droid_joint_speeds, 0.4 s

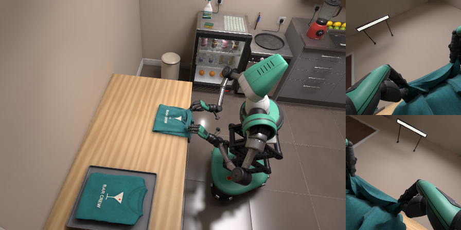R joints 68 57 -106 126 -72 -77 122, 493 -94 52, 90 26 -34, 34 4 94, 0, tips 12 40 124, 22 51 126, 3 54 126, -12 47 122, -28 49 109. L joints 37 57 -74 127 -80 -63 118, 487 88 50, 90 -27 -35, -35 3 -94, 0, tips 14 -39 125, 21 -52 126, 3 -54 126, -12 -48 122, -28 -50 110. Torso joints 152. Base. Camera 537 1141 1364, 5 -66 -75, -99 -13 5

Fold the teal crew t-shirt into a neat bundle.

[0.09, 0.04, 0.09, 0.05, 0.19, 0.13, -0.06, 1.00, 0.000, 0.000, 0.000, 0.000, 0.000, 0.000, 0.000, 0.000, 0.000, 0.000, 0.000, 0.000, 0.000, 0.000, 0.000, 0.08, 0.02, 0.09, 0.06, 0.23, 0.11, -0.11, 1.00, 0.000, 0.000, 0.000, 0.000, 0.000, 0.000, 0.000, 0.000, 0.000, 0.000, 0.000, 0.000, 0.000, 0.000, 0.000, 0.000, 0.000, 0.000, 0.000]
